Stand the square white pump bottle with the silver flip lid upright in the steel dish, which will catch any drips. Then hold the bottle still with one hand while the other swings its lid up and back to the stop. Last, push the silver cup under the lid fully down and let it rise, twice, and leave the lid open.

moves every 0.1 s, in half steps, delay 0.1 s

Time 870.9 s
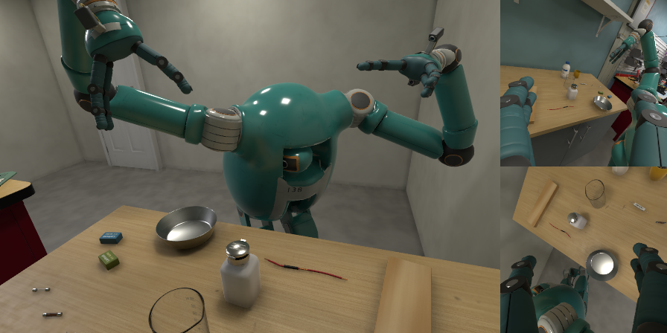C522 R454515363534590473406530483126t500425646i512574647m488574647e401514423 L574515398419507442442472577126t500575645i512426647m488426647e651579441

hold
R492510496502498496500 L490502494502498498500
R480524492506496488500 L476508485504498494500
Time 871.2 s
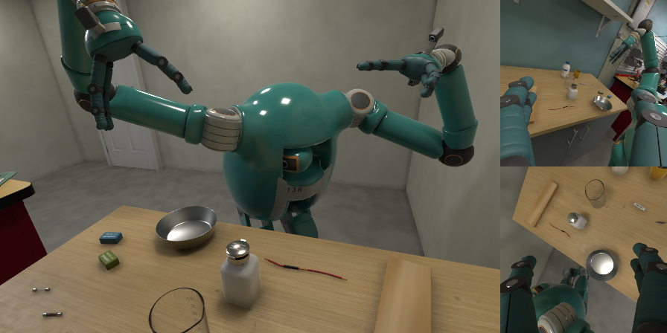C522 R454515363534590473406530483126t500425646i512574647m488574647e401514423 L574515398419508442442472577126t500575645i512426647m488426647e651579441

R468536489512494480500 L457512475508496488500
R460546487514494478500 L441516467510494484500
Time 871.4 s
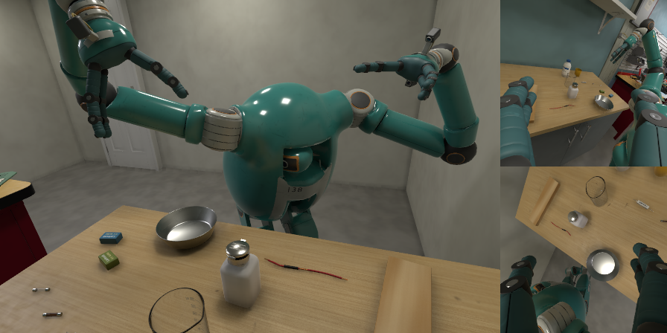C522 R450519362542588478409538483126t500425646i512574647m488574647e400517426 L569517395420513441440473575126t500575645i512426647m488426647e652574438

R458554489517494476500 L433520461512492484500
R456562493519492472500 L431522458514492482500e483432438
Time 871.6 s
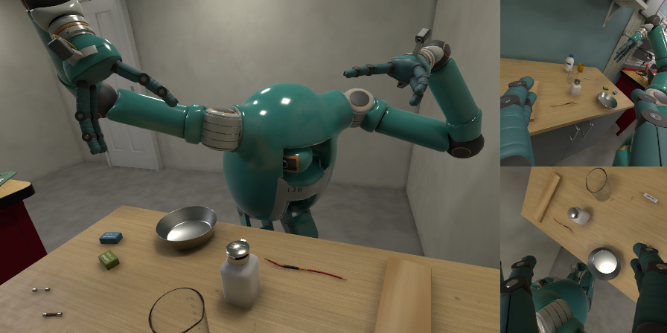C522 R447523361548586483412545483126t500425646i512574647m488574647e400518427 L564519392422518440437473573126t500575645i512426647m488426647e652571436

R454566497521492470500 L429522460514492482500e470432429
R452570503523492470500 L427520458514492482500
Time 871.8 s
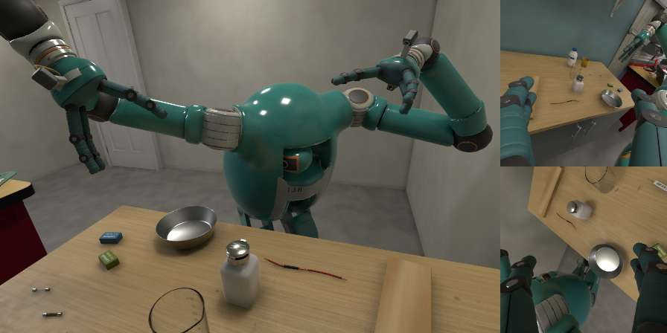C522 R441532361560580493420558485126t500425646i512574647m488574647e399522430 L554522386426529439432474569126t500575645i512426647m488426647e649560426

R454572509523492470500 L429520458512494482500
R456572513523492472500 L429522460512494482500
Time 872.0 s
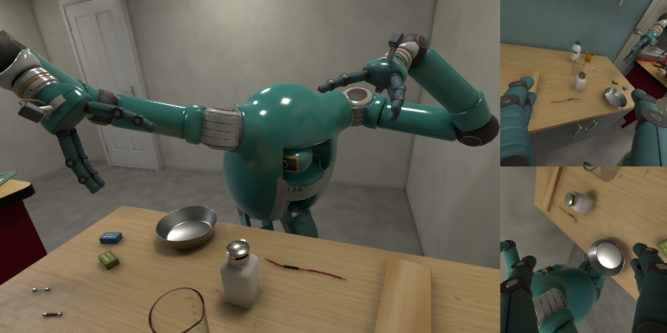C522 R437538362567575499426566487126t500425646i512574647m488574647e398523431 L548524383429535438430475566126t500575645i512426647m488426647e647556422

R458570517525492473500 L429522460514492482500
R462568519525492475500 L429522458514492482500
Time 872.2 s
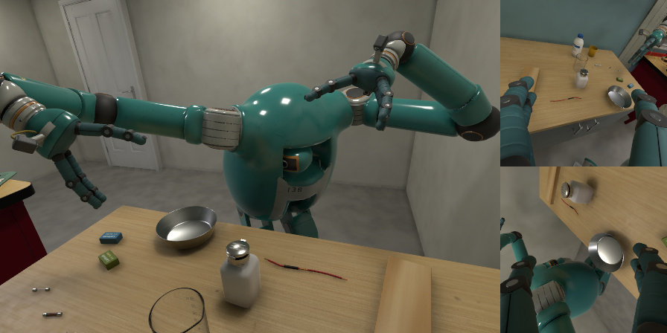C522 R432547364576564510436577493126t500425646i512574647m488574647e398526431 L539527377435544439425477563126t500575645i512426647m488426647e637546411

R466564519525492477500e500494484 L429522458512492482500
R470558521524492479500e505478476 L429522460512492482500
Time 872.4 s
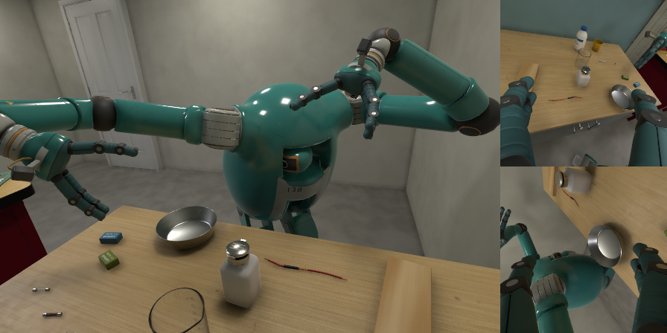C522 R429552366580558515442581496126t500425646i512574647m488574647e397527431 L533529374438550439423478560126t500575645i512426647m488426647e633544408

R474552521524494483500e507474472 L429522460514494482500
R480544518522496486500e507478470 L431524460514494482500
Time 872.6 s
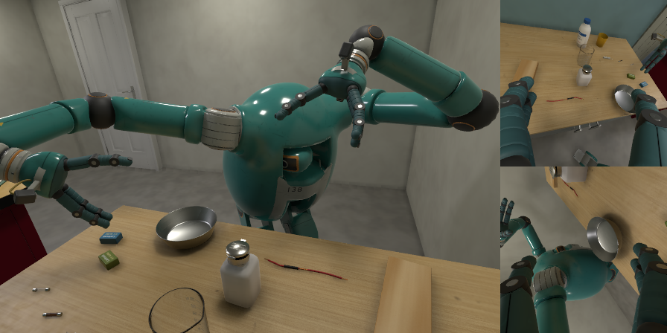C522 R425560369585547524450587505126t500425646i512574647m488574647e398524427 L524532368445559440419481556126t500575645i512426647m488426647e620536401

R486528512532508497500e507478474 L431526460512494482500
R494512506552522511500 L431530458512492482500
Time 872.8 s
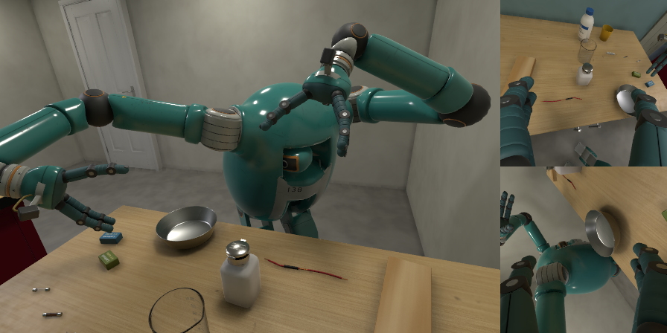C522 R423563371586542527453587516126t500425646i512574647m488574647e399521424 L516535364451565442417484553126t500575645i512426647m488426647e611532397

R500502502570534522500 L435534461512492482500
R500498500585540528500 L437536461512494482500
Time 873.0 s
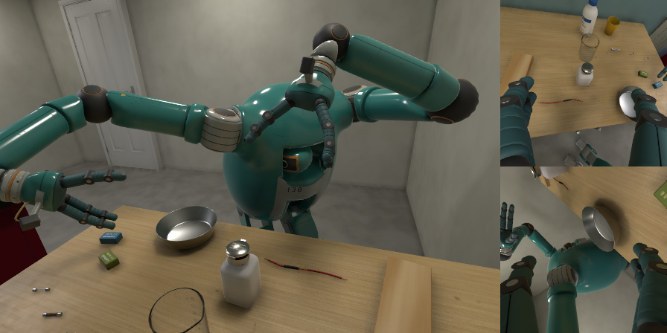C522 R423563371587542527450579535126t500425646i512574647m488574647e399520423 L511538360456570443415487550126t500575645i512426647m488426647e607531396

R500500498591544530500 L441542463514494482500
R500500498593546532500e512474484 L443550463514492484500e414498492
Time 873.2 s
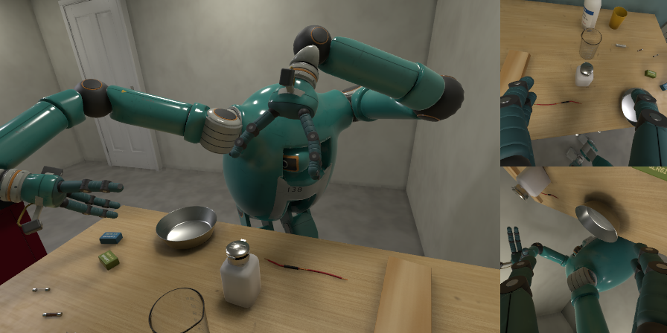C522 R423563371586542528451557566126t500425646i512574647m488574647e401516421 L504542356462575446413491548126t500575645i512426647m488426647e597528394

R500500500593546530500 L449556465512492484500e418508494
R502498500595546530500 L457562469510494484500
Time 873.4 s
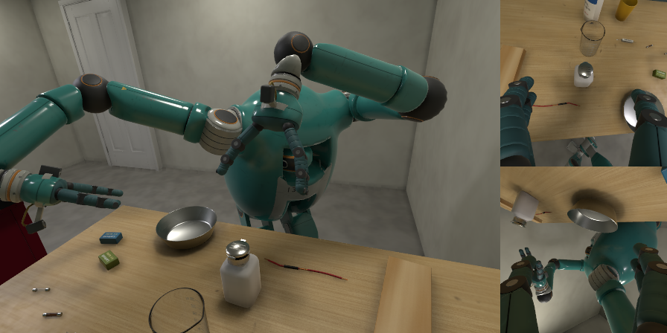C522 R423563371586543527460524588126t500425646i512574647m488574647e402513419 L498548352469580449411493544126t500575645i512426647m488426647e588528393

R502498500591544530500 L473556475510494486500
R500500500583540528500 L484546484508496488500
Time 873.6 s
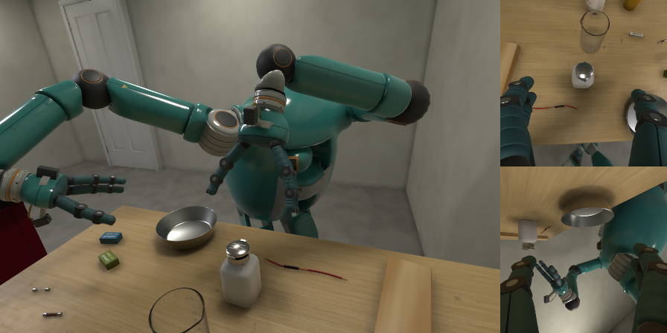C522 R423563371586542528476487596126t500425646i512574647m488574647e404510417 L494555349475584452409498542126t500575645i512426647m488426647e580529393

R500500500560528519500 L494530492504498492500
R500500500528514509500 L498514496
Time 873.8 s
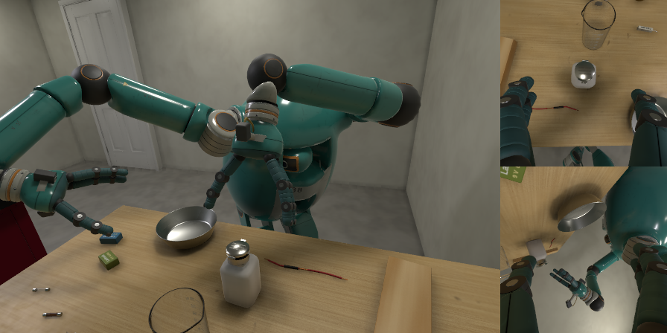C522 R423563371586543528493455589126t500425646i512574647m488574647e406507415 L493560347480587454409500541126t500575645i512426647m488426647e574530393

hold
hold
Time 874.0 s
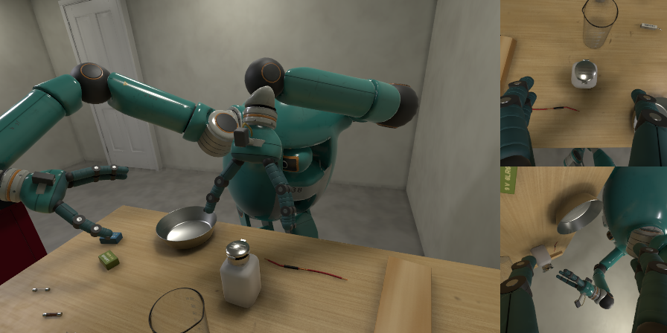C522 R423563371586543527496452588126t500425646i512574647m488574647e406507415 L493560347480587454409501541126t500575645i512426647m488426647e574530393

R500500500504502500500t500501500i500499500m500499500 L500500500t500499500i500501500m500501500
R500500500524512507500t500509500i500491500m500491500 L498510498t500491500i500509500m500509500
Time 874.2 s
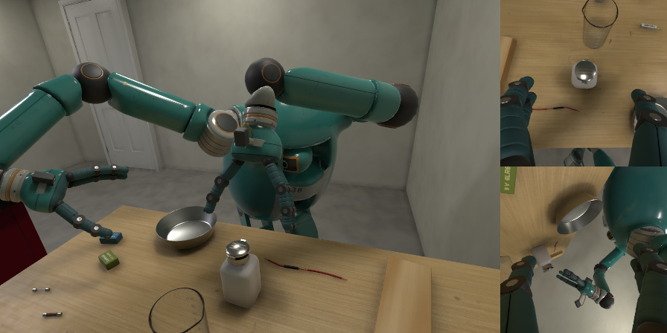C522 R423563371586542527496452587126t500425646i512573647m488573647e406507414 L493560347480587454409501541126t500575645i512426647m488426647e574530393

R500500500550524515500t500512500i500488500m500488500 L494522494t500488500i500512500m500512500
R502500500574534524500t500511500i500489500m500489500e508488488 L492536488500502500500t500489500i500511500m500511500
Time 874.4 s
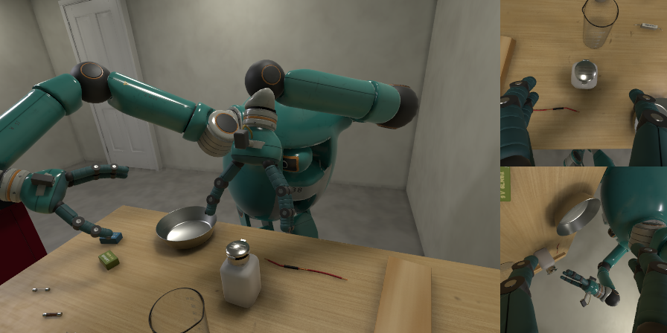C522 R423563371586542527503442581120t500431646i512568647m488568647e406506414 L493562347480587454409501541121t500570646i512432647m488432647e574531393

R500500500587542528500t500508499i500490499m500490499 L490546484500504500500t500492500i500511500m500511500
R500500498593546530500t500506500i500489500m500489500 L490548480t500493500i500511500m500511500
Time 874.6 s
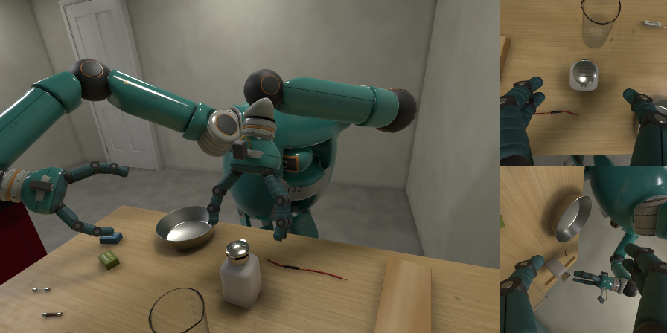C522 R423563371586542528524418552104t500439646i512559647m488559647e408504412 L492567345480587454409501542104t500562646i512440647m488440647e573534393

R500500498595546532500t500506500i500490500m500490500 L490548480500502502500t500494500i500511500m500511500
R500500500595546532500t500506500i500495500m500495500 L490540482t500494500i500504500m500504500
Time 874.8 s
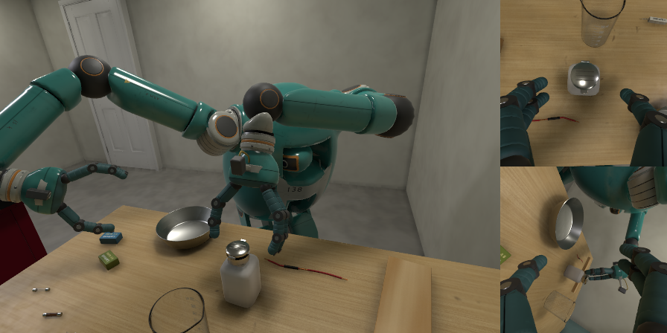C522 R423563371586542528540409514093t500442646i512553647m488553647e410502409 L491573342479587455410500543093t500557646i512447647m488447647e572537393

R500500500595546530500t500507500i500496500m500496500 L492534484500500500500t500494500i500504500m500504500
R500500500595548530500t500500501i500497500m500497500 L494528486t500493500i500503500m500503500
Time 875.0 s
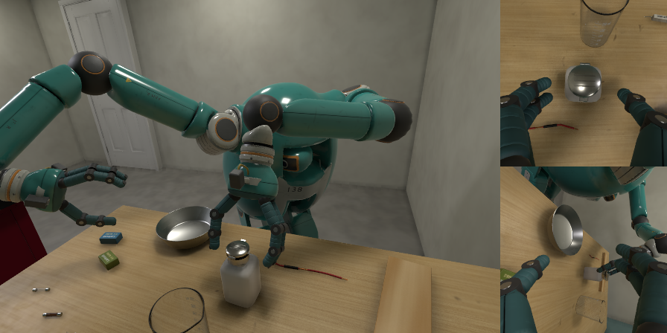C522 R423563371586543528548414484089t500445646i512551647m488551647e411501408 L490576341479587455410500543089t500555646i512449647m488449647e572538393

R500500498593546530500t500512501i500486500m500486500e514492482 L494524488i500508500m500508500
R502498500593546530500t500503500i500499500m500499500 L496520490t500501500i500502500m500502500
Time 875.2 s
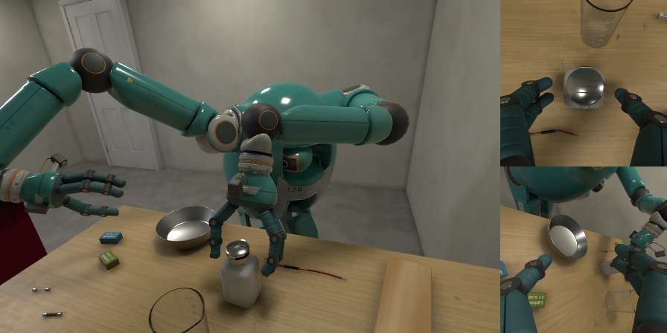C522 R423563371586542527550438440082t500448647i512546647m488546647e414500404 L489579339479587455410500543081t500550646i512452647m488452647e570540393

R502500500593544530500t500506499i500497500m500497500 L496516492t500500499i500501500m500501500
R500500500581540526500t500498499i500506500m500506500 L496512494t500485499i500511499m500511499
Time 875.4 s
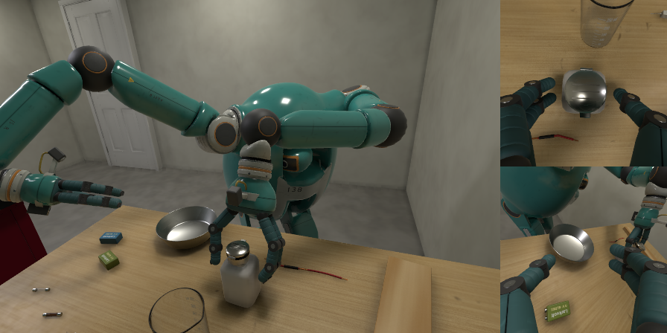C522 R423563371586542527545460420075t500452647i512544647m488544647e415499403 L489580338479587455410500543080t500551646i512454647m488454647e570541393

R500500500564532521500t500498499 L498508496t500498500i500499500m500499500
R500500500536518513500 L498504498t500501500
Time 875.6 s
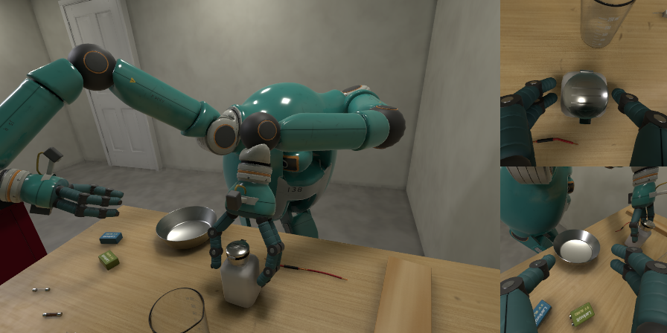C522 R423563371586542527533495406079t500451646i512547647m488547647e418498400 L489582338479587455410500543067t500543646i512459647m488459647e569541393

hold
L500500500
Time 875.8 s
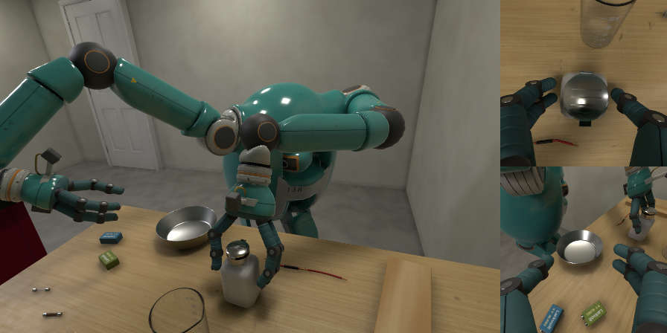C522 R423563371586543527530500405081t500450645i512548647m488548647e418498399 L488582338479587455410500543076t500547646i512455647m488455647e569542393

hold
Lt500496500i500504500m500504500
Lt500495500
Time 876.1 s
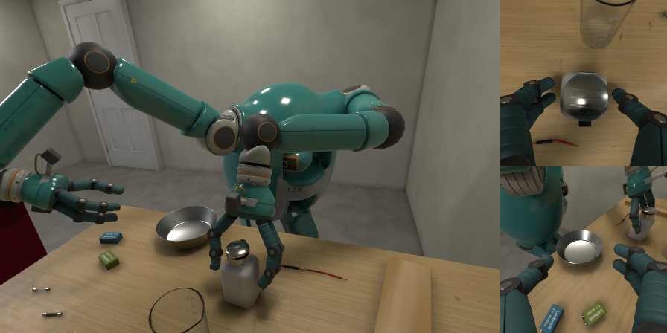C522 R423563371586543527530500405081t500450645i512548647m488548647e418498399 L488582338479587455410500543078t500548646i512453647m488453647e569542393

Lt500495500i500504500m500504500
Lt500496500i500505500m500505500
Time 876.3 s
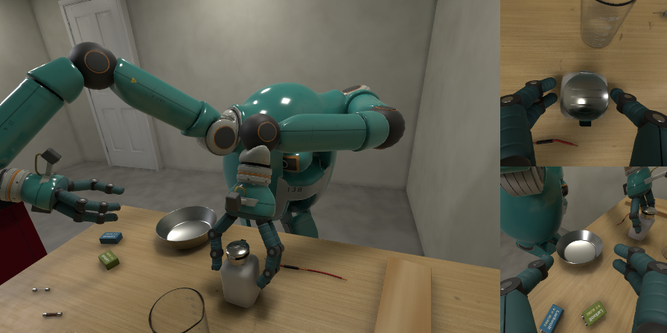C522 R423563371586543527530500405081t500450645i512548647m488548647e418498399 L488582338479587455410500543072t500545646i512456647m488456647e569542393

Lt500496500i500505500m500505500
Lt500496500i500505500m500505500
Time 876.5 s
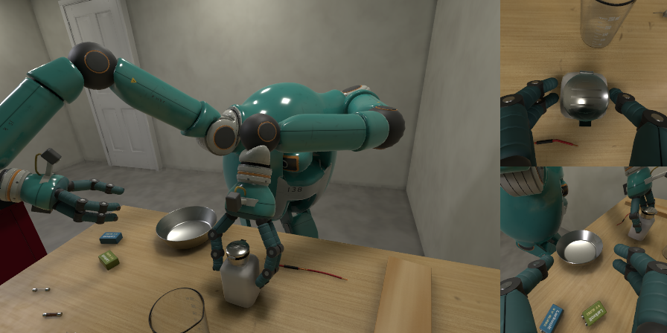C522 R423563371586543527530500405081t500450645i512548647m488548647e418498399 L488582338479587455410500543066t500542646i512459647m488459647e569542393

Lt500495500i500505500m500505500
Lt500495500i500505500m500505500
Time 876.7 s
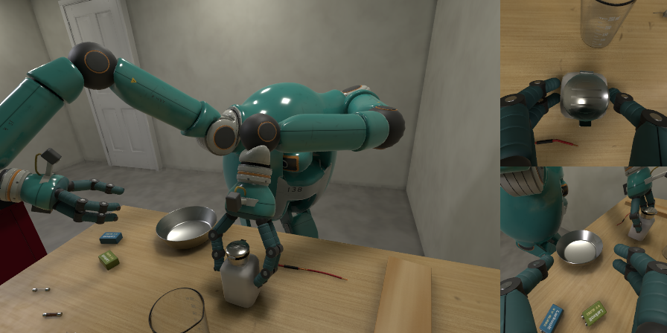C522 R423563371586543527530500405081t500450645i512548647m488548647e418498399 L489582338479587455410500543062t500540646i512461647m488461647e569542393

Lt500495500i500505500m500505500
Lt500495500i500505500m500505500
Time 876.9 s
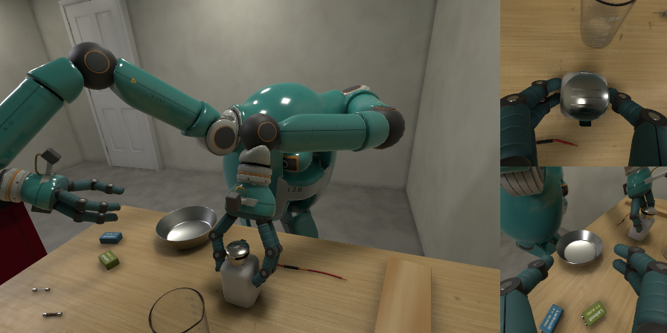C522 R423563371586543527530500405081t500450645i512548647m488548647e418498399 L488582338479587455410500543055t500536646i512465647m488465647e569542393

Lt500499500i500505500m500501500
Li500501500
Lt500492499i500506499m500506499
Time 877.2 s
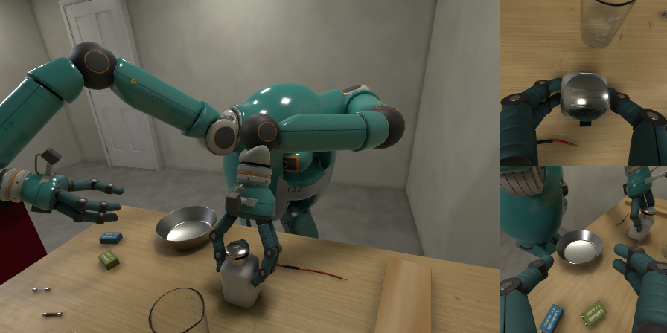C522 R423563371586543527530500405081t500450645i512548647m488548647e418498399 L489582338479587455410500543052t500535646i512467647m488466647e569542393

Lt500483496i500511497m500512497
L500498500t500478494i500516496m500517496
L500488500
L500474500500502500500t500479494i500516496m500517496
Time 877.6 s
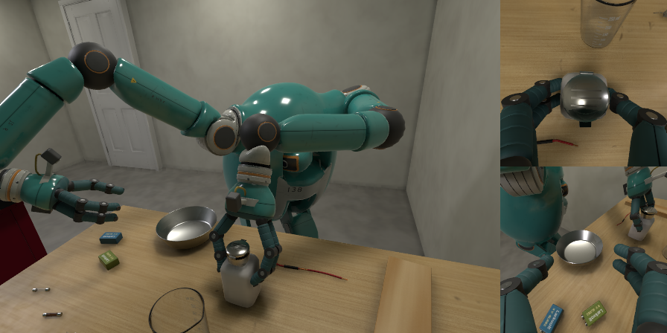C522 R423563371586543527530500405081t500450645i512548647m488548647e418498399 L489582338479587455410500543050t500534645i512468647m488467647e569541393

L498456502500508500500
L494440510500516502500
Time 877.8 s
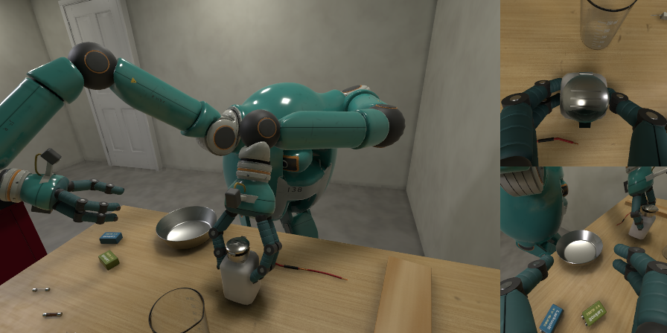C522 R423563371586543527530500405081t500450645i512548647m488548647e418498399 L488578338478587455410500544050t500534645i512468647m488467647e569539394

L481428528500526502500
L467432547500532500500
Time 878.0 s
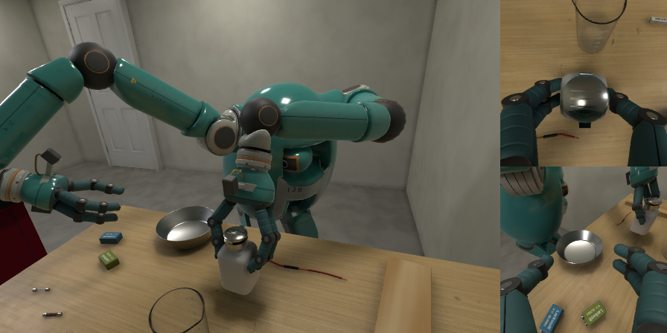C522 R423563371586543527530500405081t500450645i512548647m488548647e418498399 L488573338476587456412500548050t500534645i512468647m488467647e569537394

L451454567500536500500
L440478581500538500500e480500504
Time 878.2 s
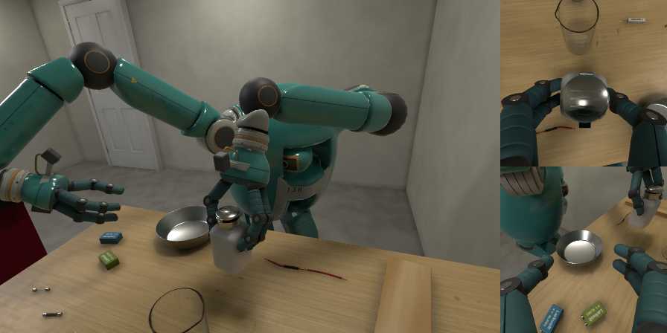C522 R423563371586543527530500405081t500450645i512548647m488548647e418498399 L484566343471587459419500558050t500534645i512468647m488467647e569533394

L438494583500538500500
L438498583500536502500
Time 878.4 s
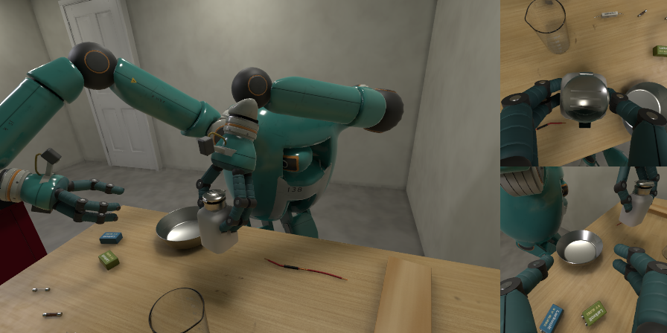C522 R423564371586543527530500405081t500450645i512548647m488548647e418498399 L478563352466587464428500569050t500534645i512468647m488467647e567533394

L438496585500536502500
L436498585500538502500
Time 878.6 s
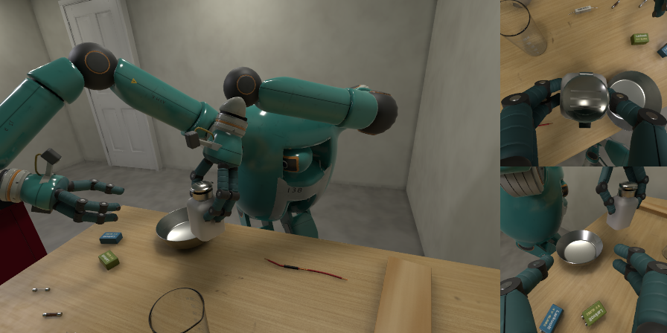C522 R423563371586543527530500405081t500450645i512548647m488548647e418498399 L469563364460587470441500580050t500534645i512468647m488467647e562534395

L436504583500538500500
L442512579500534500500
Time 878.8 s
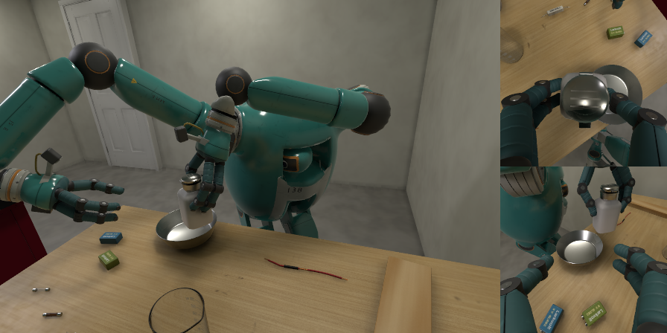C522 R423563371586543527530500405081t500450645i512548647m488548647e418498399 L464563371457587475450500587050t500534645i512468647m488467647e560534396

L457522559500526502500
L471530537500518502500
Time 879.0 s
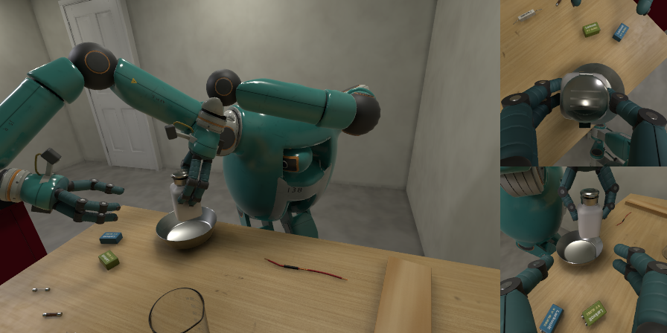C522 R423563371586543527530500405081t500450645i512548647m488548647e418498399 L457565380454587481462500592050t500534645i512468647m488467647e556534397

L488522516
L496508506
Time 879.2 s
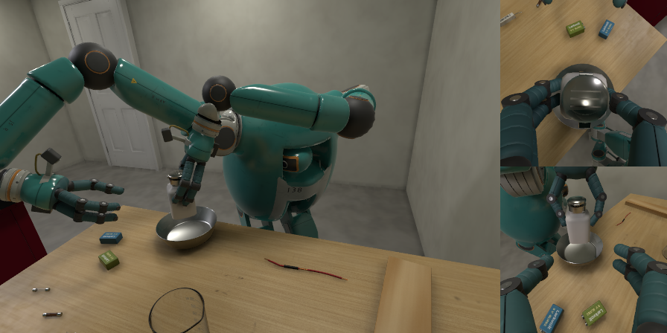C522 R423563371586543527530500405081t500450645i512548647m488548647e418498399 L454568384453587484468500595050t500534645i512468647m488467646e554536398

L502500500500500500500
hold
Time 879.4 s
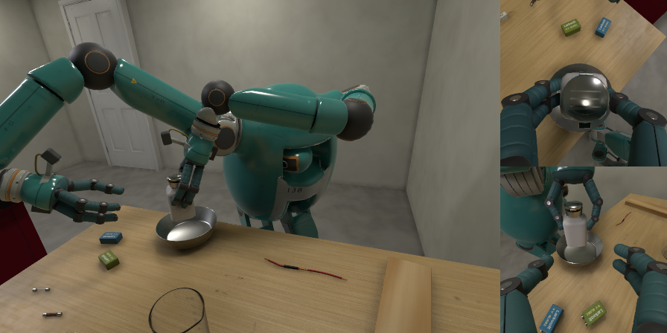C522 R423563371586543527530500405081t500450645i512548647m488548647e418498399 L453569385452587484469500595050t500534645i512468647m488467647e554537398

L502502498
L502516498
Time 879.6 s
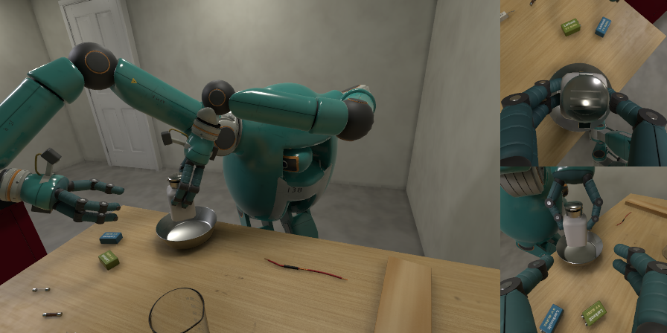C522 R423563371586543527530500405081t500450645i512548647m488548647e418498399 L454569385452587484469500595050t500534645i512468647m488467646e554537398

L504530498
L506538498
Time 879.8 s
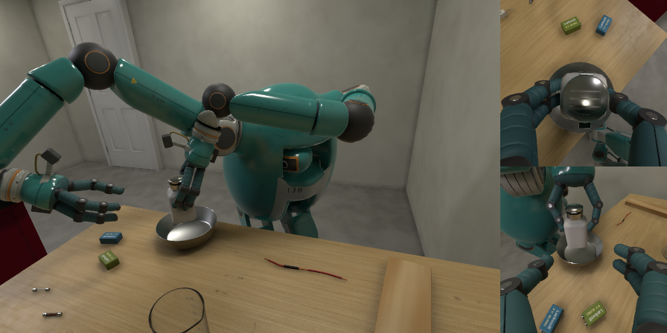C522 R423563371586543527530500405081t500450645i512548647m488548647e418498399 L454572385452587484469500595050t500534645i512468647m488467647e554538398

L506538498
L506534498
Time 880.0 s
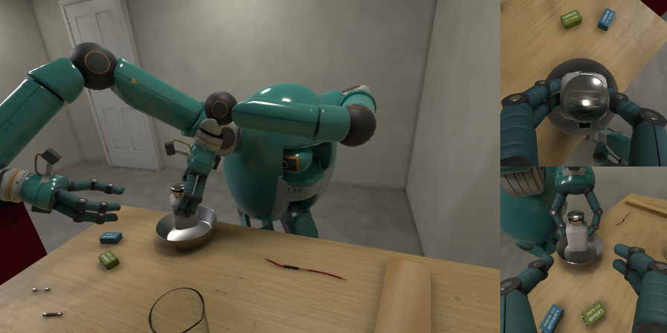C522 R423563371586543527530500405081t500450645i512548647m488548647e418498399 L455577384452587484469500595050t500534645i512468647m488467647e556542397

L504526498
L502518500
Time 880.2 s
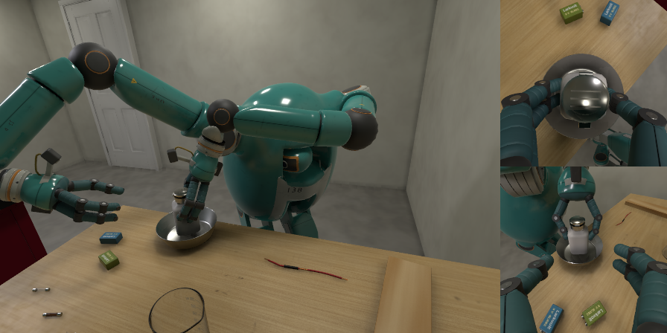C522 R423563371586543527530500405081t500450645i512548647m488548647e418498399 L455580384452587484469500595050t500534645i512468647m488467646e556542397

L502512500e500514500
hold
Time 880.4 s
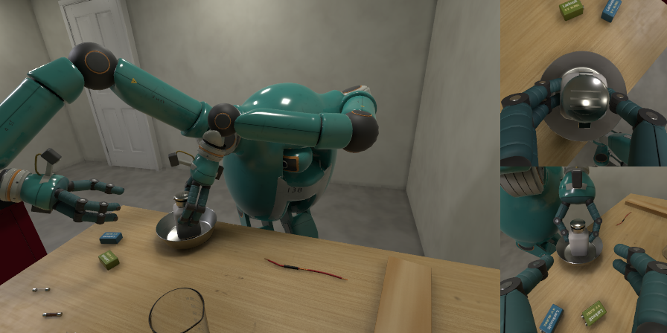C522 R423563371586543527530500405081t500450645i512548647m488548647e418498399 L455581384452587485469500595050t500534645i512468647m488467647e557544397

hold
L500500500
